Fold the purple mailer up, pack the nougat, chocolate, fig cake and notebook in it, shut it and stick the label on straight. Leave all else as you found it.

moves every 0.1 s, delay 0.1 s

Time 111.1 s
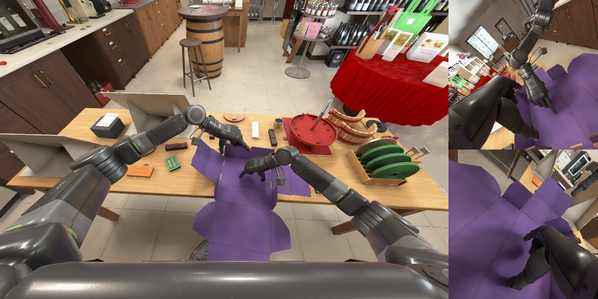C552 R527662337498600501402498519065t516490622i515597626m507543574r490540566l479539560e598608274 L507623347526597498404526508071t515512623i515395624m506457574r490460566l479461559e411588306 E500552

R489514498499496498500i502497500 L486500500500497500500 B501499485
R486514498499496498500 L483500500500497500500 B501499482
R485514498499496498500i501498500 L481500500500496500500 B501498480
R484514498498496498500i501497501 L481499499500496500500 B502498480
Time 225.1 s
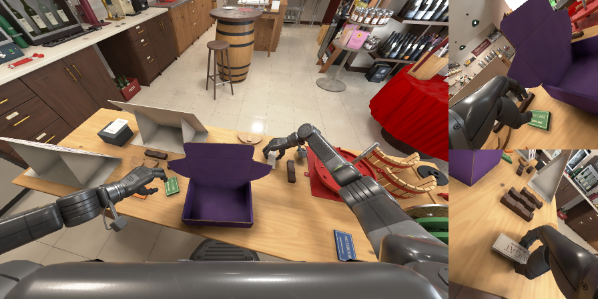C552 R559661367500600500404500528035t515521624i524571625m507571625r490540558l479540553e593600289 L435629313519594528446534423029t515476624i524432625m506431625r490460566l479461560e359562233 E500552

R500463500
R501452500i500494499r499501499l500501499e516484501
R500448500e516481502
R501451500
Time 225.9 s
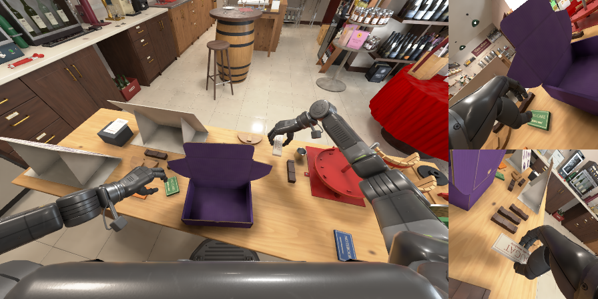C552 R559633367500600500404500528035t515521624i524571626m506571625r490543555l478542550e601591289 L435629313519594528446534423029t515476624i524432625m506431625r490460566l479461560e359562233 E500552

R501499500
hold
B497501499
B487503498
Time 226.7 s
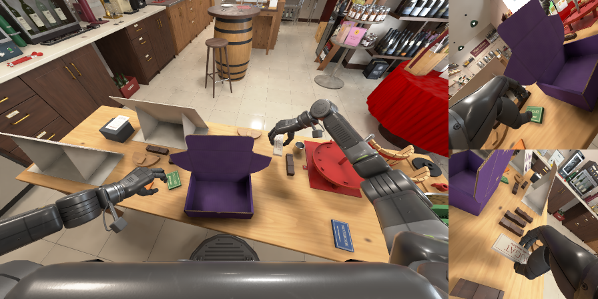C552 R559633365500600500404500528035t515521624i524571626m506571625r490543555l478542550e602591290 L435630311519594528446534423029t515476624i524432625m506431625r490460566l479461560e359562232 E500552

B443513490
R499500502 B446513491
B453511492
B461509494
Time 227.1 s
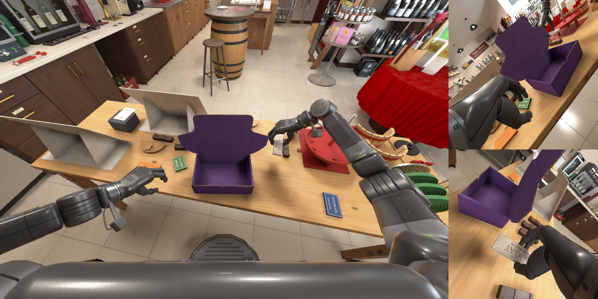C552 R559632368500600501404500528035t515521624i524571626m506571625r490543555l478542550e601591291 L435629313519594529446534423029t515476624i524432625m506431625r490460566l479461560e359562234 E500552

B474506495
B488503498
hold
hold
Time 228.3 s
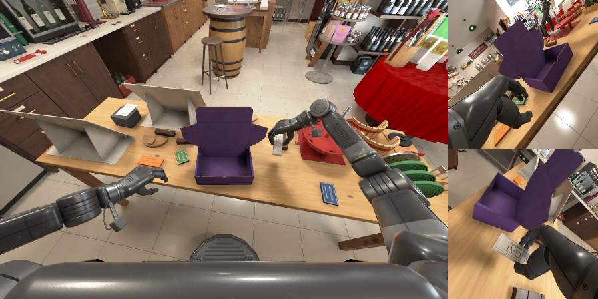C552 R559633367500600500404500528035t515521624i524571626m506571625r490543555l478542550e601591289 L435629313519594528446534423029t515476624i524432625m506431625r490460566l479461560e359562233 E500552

R508496483500507500500
R514495471500513500500
R515494464500518500500
R502496467500520500500
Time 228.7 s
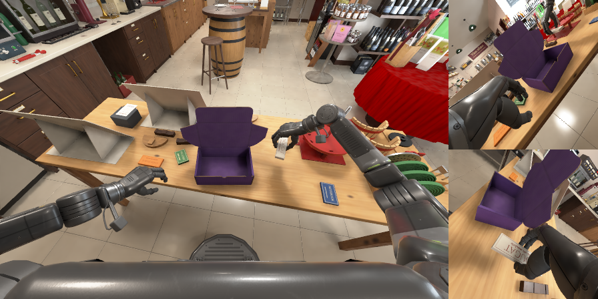C552 R563632357500600500410500543035t515521624i524571626m506571625r490543555l478542550e611592277 L435629313519594528446534423029t515476624i524432625m506431625r490460566l479461560e359562233 E500552

R484497477500520501500
R465500488500521501500
R454502496499521500500
R447503500499521500500
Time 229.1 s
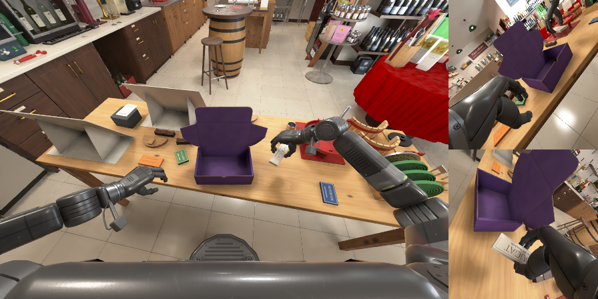C552 R555631351500600501423500564035t515521624i524571626m506571625r490543555l478542550e614593271 L435629313519594528446534423029t515476624i524432625m506431625r490460566l479461560e359562233 E500552

R446503500499521500500
R446503499500521500500
R448503499500521500500
R448502500501521500500
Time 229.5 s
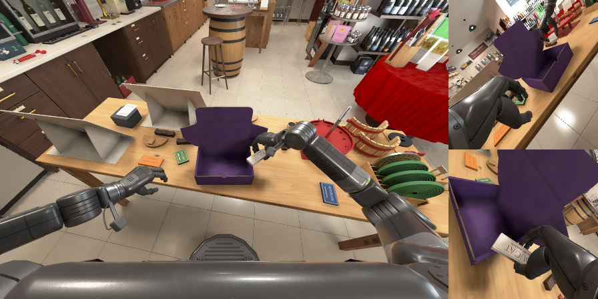C552 R531633351500600499448501585035t515521624i524571626m506571625r490543555l478542550e600603279 L435629313519594528446534423029t515476624i524432625m506431625r490460566l479461560e359562233 E500552

R449502500500521500500
R448502500500522500500
R449503500500522500500
R451505499501520500500
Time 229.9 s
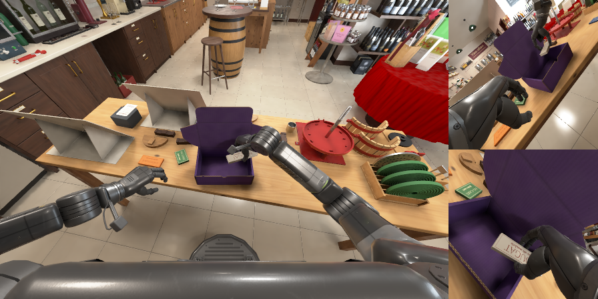C552 R510634351500600499475501597035t515521624i524571626m506571625r490543555l478542550e579612286 L435629313519594528446534423029t515476624i524432625m506431625r490460566l479461560e359562233 E500552

R456510499500518500500
R469521499500513500500
R483532500500507500500
R494541500
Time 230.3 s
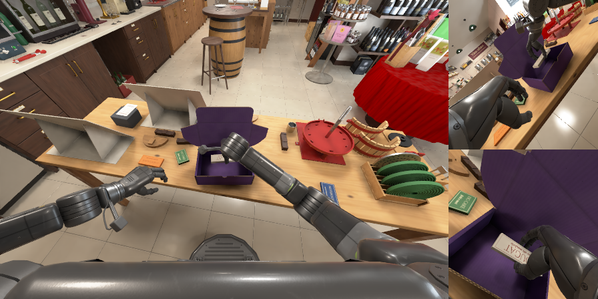C552 R497641350500600499493501600035t515521624i524571626m506571625r490543555l478542550e565615288 L436629313519594528446534423029t515476624i524432625m506431625r490460566l479461560e360562233 E500552

R500542500
R501538499
R501529500e501504493
R500518500e500502497
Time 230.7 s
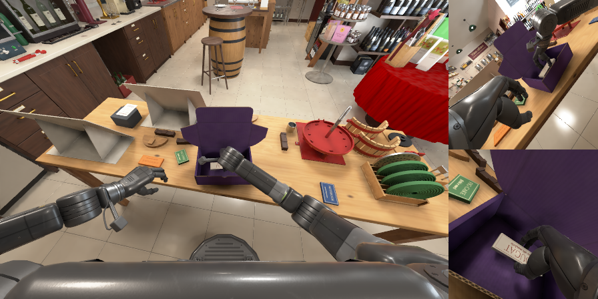C552 R496658351500600499494501600035t515521624i524571626m506571625r490543555l478542550e563620282 L436629313519594528446534423029t515476624i524432625m506431625r490460566l479461560e359562233 E500552

R501510500e500501498
R501504500500501500500e500501499
hold
R501499500
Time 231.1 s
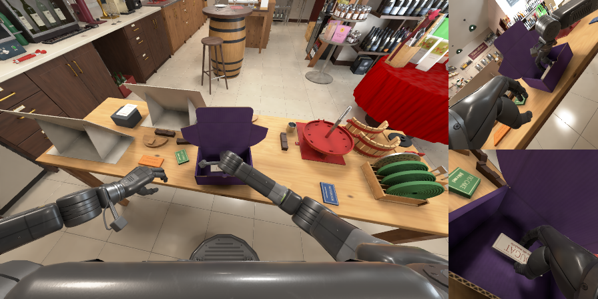C552 R496661351500600500495500600035t515521624i524571626m506571625r490543555l478542550e563620282 L436629313519594528446534423029t515476624i524432625m506431625r490460566l479461560e359562233 E500552

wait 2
R501500500
R501502500
R501504500
R501505500
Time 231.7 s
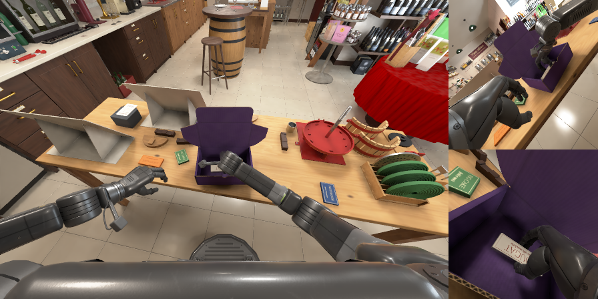C552 R496661351500600500495500600035t515521624i524571626m506571625r490543555l478542550e563620282 L436629313519594528446534423029t515476624i524432625m506431625r490460566l479461560e359562233 E500552

R501505500
R501499499
hold
Rt502512498i499494499m500495498
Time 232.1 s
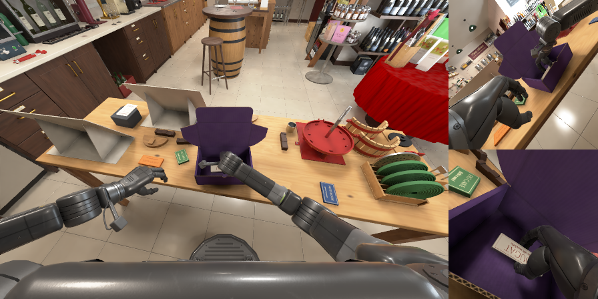C552 R496661350500600500495500600035t515521624i524571626m506571625r490543555l478542550e563620281 L436629313519594528446534423029t515476624i524432625m506431625r490460566l479461560e359562233 E500552

hold
hold
hold
Rt500506499i499497499m500497499
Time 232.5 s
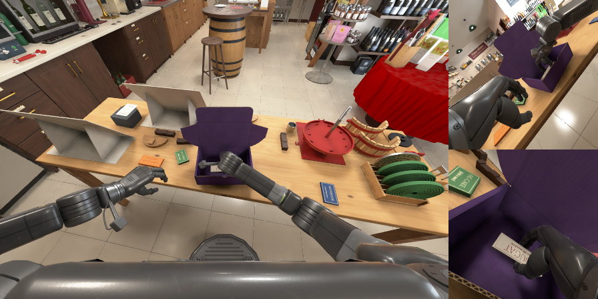C552 R496661350500600500495500600035t516521624i524571626m506571625r490543555l478542550e563620281 L436629313519594528446534423029t515476624i524432625m506431625r490460566l479461560e359562233 E500552

Rt499500500i500499500m500500501
Rt500499500i500501500m500501500
Rt500499500i500502500m500502500
Rt500499500i500503500m500503500
Rt500498500i500503500m500503500
Rt500494500i500507500m500507500r500498504l500499503
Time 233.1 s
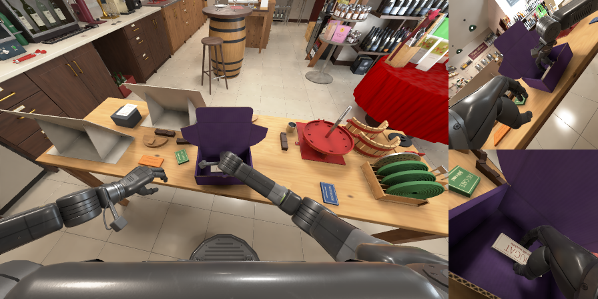C552 R496661350500600500495500600040t515518624i524573626m506574626r490543555l478542550e563620281 L436629313519594528446534423029t515476624i524432625m506431625r490460566l479461560e359562233 E500552

Rt500496500
Rr500498507l501498506
Rr500500504l501499503
Rr500500504
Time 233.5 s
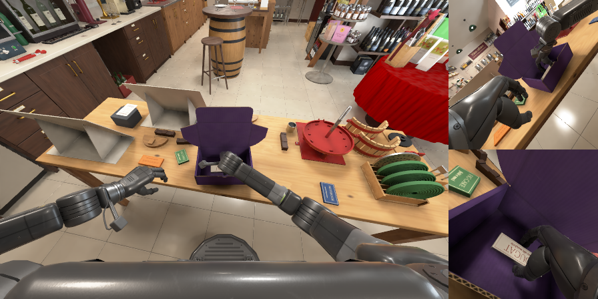C552 R496661351500600500495500600050t515514624i524579626m506580625r490541560l478540554e563620281 L436629313519594528446534423029t515476624i524432625m506431625r490460566l479461560e359562233 E500552

Rl500500502
Rr500500502
Rr500500502
R501495500l500500502
R501488500r500499501
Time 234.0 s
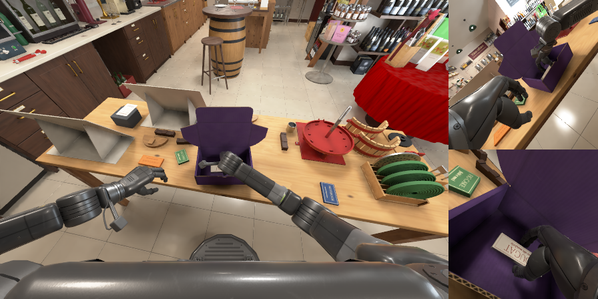C552 R496661350500600500495500600051t515514624i524580626m506580625r490541565l478540558e563620281 L436629313519594528446534423029t515476624i524432625m506431625r490460566l479461560e359562233 E500552

R501475501
R501462500l501499501
R501453500
R501450500
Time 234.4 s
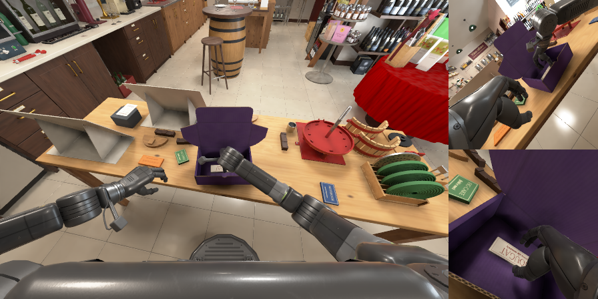C552 R496650350500600500495500600051t515514624i524580626m506580625r490540566l479539560e563618285 L436629313519594528446534423029t515476624i524432625m506431625r490460566l479461560e359562233 E500552

R501458500500499500500e499489515
R501472500e500492511
R502487500500500500500e501496506
hold
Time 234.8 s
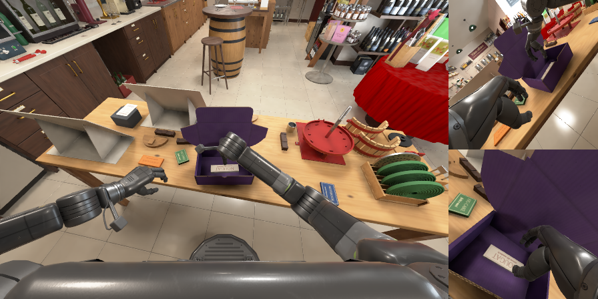C552 R496636350500600500494500600051t515514624i524580626m506580625r490540566l479539560e563615289 L436629313519594528446534423029t515476624i524432625m506431625r490460566l479461560e359562233 E500552

hold
hold
Le500502497
Le503511492
Le504516487
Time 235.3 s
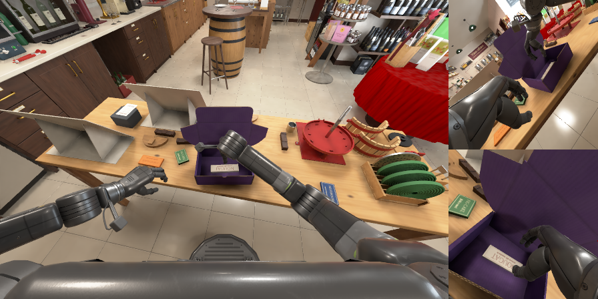C552 R496635350500600500495500600051t515514624i524580626m506580625r490540566l479539560e563614289 L436629313519594528446534423029t515476624i524432625m506431625r490460566l479461560e360563232 E500552

Le506521485
Le506521484
R501499500 Le508523484
Le510525483
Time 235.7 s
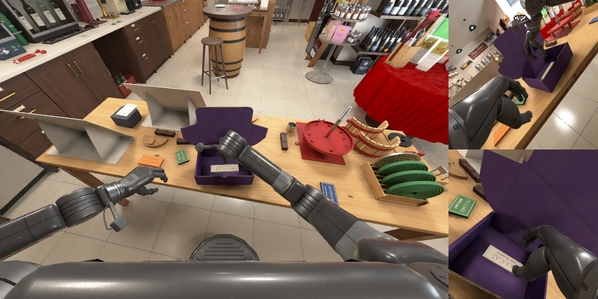C552 R496636350500600500495500600051t515514624i524580626m506580625r490540566l479539560e563615289 L436629313519594528447534423029t515476624i524432625m506431625r490460566l479461560e361570227 E500552

Le512528482
Le515531481
Le519534480
Le525539480
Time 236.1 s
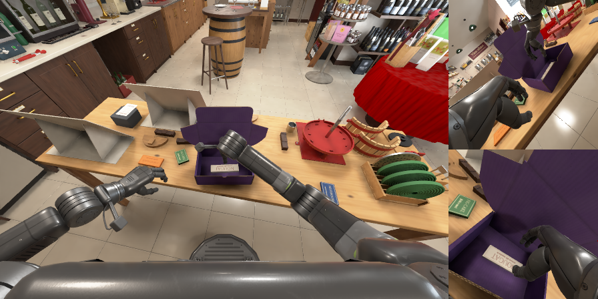C552 R496635350500600500495500600051t515514624i524580626m506580625r490540566l479539560e563614289 L436629313519594528447534423029t515476624i524432625m506431625r490460566l479461560e366581220 E500552

Le530542481
Le535544483
Le540544486
Le535536491
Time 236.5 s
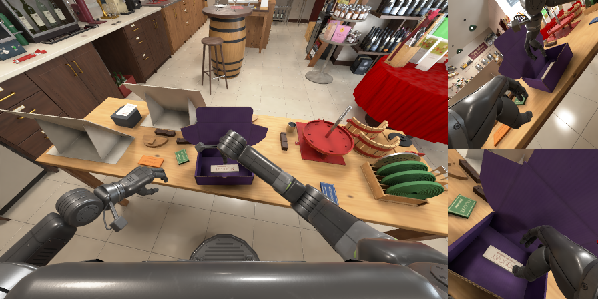C552 R496635350500600500495500600051t515514624i524580626m506580625r490540566l479539560e563614289 L436629313519594528447534423029t515476624i524432625m506431625r490460566l479461560e382602211 E500552

hold
hold
hold
R506501499501498501500 L497499510499498501500t500505500i500494500m500494500
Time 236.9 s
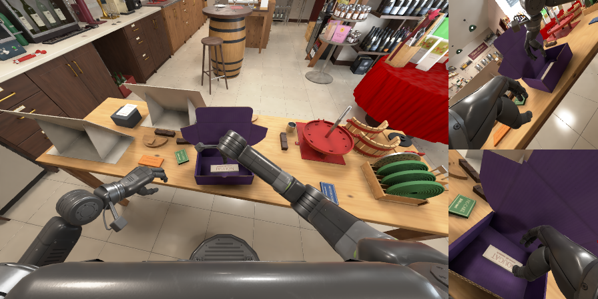C552 R496635350500600500495500600051t515514624i524580626m506580625r490540566l479539560e563614289 L435629313519594528446534423029t515476624i524432625m506431625r490460566l479461560e386606210 E500552

R515501498502496501500 L493500520497496501500t500511500i500488500m500488500
R531497495505493502500 L488500536494493502500t500516500i500484500m500484500
R544490493507490502500 L484500547492491503500t500516500i500484500m500484500e496512554
R554485491508488503500 L480500555492490504500e498510562
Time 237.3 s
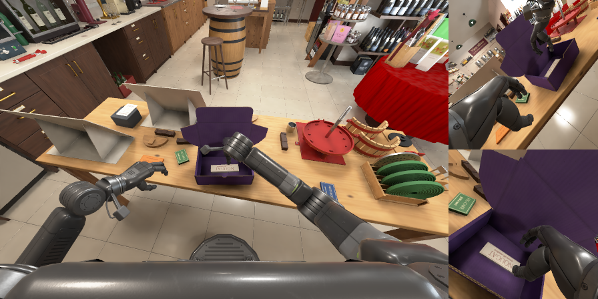C552 R502635350499600503489497599051t515514624i524580626m506580625r490540566l479539560e570615286 L433630320517595525450530419050t515486624i524420625m507420625r490460566l479461560e385609219 E500552

R557482491507487503500 L479500556492489504500t500506500e500506562
R557481490507486503500 L477501555492489504500e502501559
R557480489508486503500 L474502552492489504500e505498555
R557480489508486503500 L468506545492490504500
